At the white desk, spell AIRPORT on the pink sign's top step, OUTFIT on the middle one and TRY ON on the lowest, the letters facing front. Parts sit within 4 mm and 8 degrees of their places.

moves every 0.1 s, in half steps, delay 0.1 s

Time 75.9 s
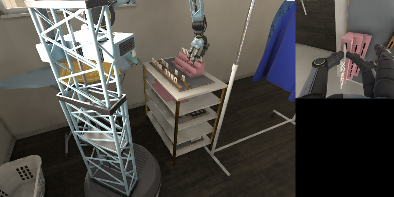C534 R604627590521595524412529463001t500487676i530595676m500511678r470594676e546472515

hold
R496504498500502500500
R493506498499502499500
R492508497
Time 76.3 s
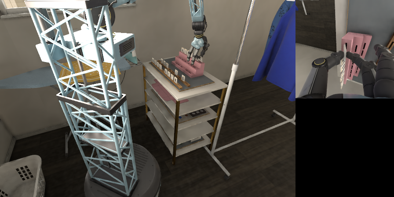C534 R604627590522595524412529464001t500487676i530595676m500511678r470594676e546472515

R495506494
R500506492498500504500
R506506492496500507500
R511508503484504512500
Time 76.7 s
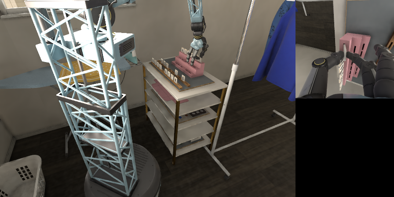C534 R603628589522595523411529464001t500487676i530595676m500511678r470594676e545472516

R512510516474506513500t500506498m500490496
R505508517478504509500t500502499m500497499
R498504507490502504500t500499500m500501500
R497500494
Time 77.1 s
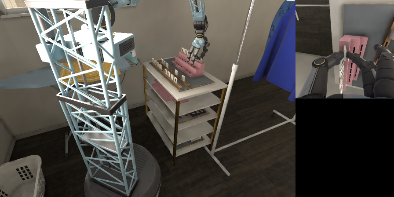C534 R605630591515598510409518463001t500487676i530595676m500512678r470594676e547479518

Rt500499500m500501500
R499502501t500499500m500501500
R497502503t500497500i500502499m500503500r500502499
hold
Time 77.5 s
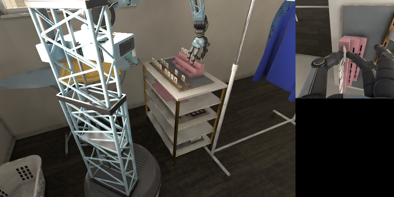C534 R605630590515598509408517464004t500485676i530595676m500513678r470594676e547479519

Rt500497499
R500498500
R499492499t500500499
R496482498i500508496r500509496
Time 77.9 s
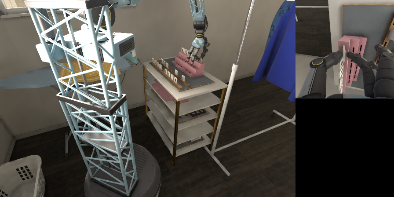C534 R604630591515598509408517463010t500482676i530596676m500516678r470596675e547479519

R494470497t500501500i500518490r500518490
R487462498t500498501i500520488m500502500r500520488
R464470514i500516489m500503500r500518488
R437484535499500501500i500512491r500512491
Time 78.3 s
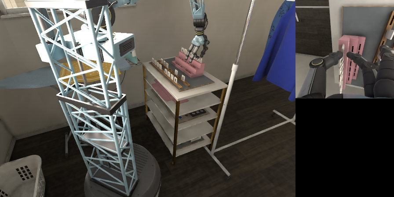C534 R603625590515598509409517463011t500482676i530611668m500516678r470610668e546475518

R412504555497500503500t500498500i500508493r500508494
R403514564496500504500i500505495r500505496
R399522565497500506500
R400524564497500506500i500502498
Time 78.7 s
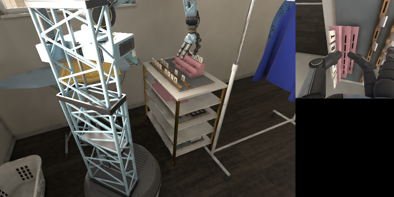C534 R588624599513599508408515463015t500480676i530622659m500518678r470624658e539471526

R400526564496500507500
R399528568494500508500
R400528569496500507500
R402528568496500507500
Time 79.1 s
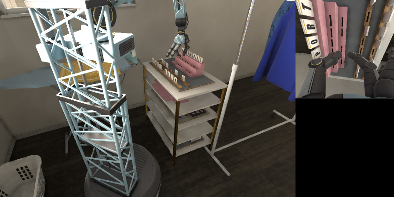C534 R567630612509599505408510463016t500479676i530625657m500518679r470625657e531474538

R402528565496500507500
R402530565497500508500
R400532566497500508500
R402534568497500506500
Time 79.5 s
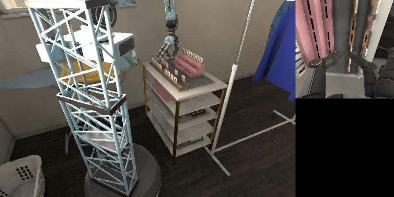C534 R547636625504600502407504463016t500479676i530625657m500518679r470625657e524480549

R402534568498498504500
R403536564498500504500
R409536558
R419534554500500500500
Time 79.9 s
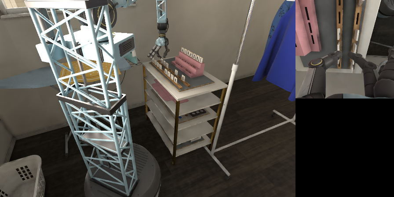C534 R527643638500600500407500463016t500479676i530625657m500518679r470625657e515489560

R441530539
R464522523
R488512508
hold
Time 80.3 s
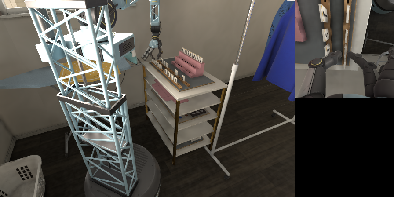C534 R514649646500600499407500463016t500479676i530625657m500519679r470625657e507496567

R500500500
hold
R500500500
R500506500
R500516500
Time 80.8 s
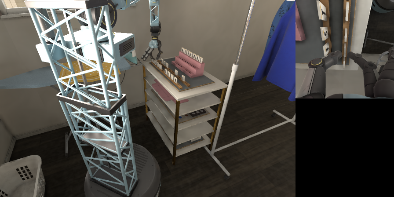C534 R514649647500600500407500463016t500479676i530625657m500519679r470625657e507496567

R500526500t500504500m500495500
R500528500t500506500m500494500
R500522500m500494500
R500512500t500506500m500494500
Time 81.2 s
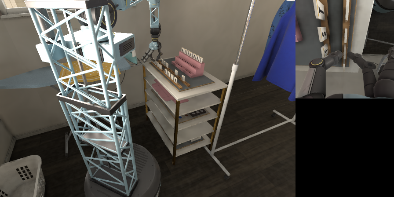C534 R514653647500600500407500463013t500480676i530625657m500517679r470625657e507500568

R500506500t500506500m500494500
Rt500501499m500498499
R500502500t500503498i500499502m500494497r500499501
Rt500505497i500496504m500489495r500496504
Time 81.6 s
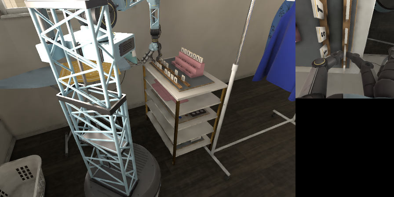C534 R514655647500600500407500463003t500486676i530625657m500512679r470625657e507501569

Rt500507497i500493506m500487494r500491507
Rt500507497i500493506r500491507
R500490500i500492506r500492506
R500480500i500492506r500492506
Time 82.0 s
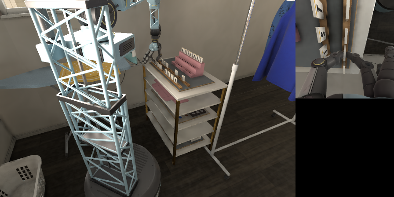C534 R514655647500600500407500463001t500486675i530618662m500511678r470616664e507501569

R500464500i500492506r500492505
R504452499i500492505r500492505
R521442499501500499500i500492505r500492505
R541444497503500497500i500492505r500492505
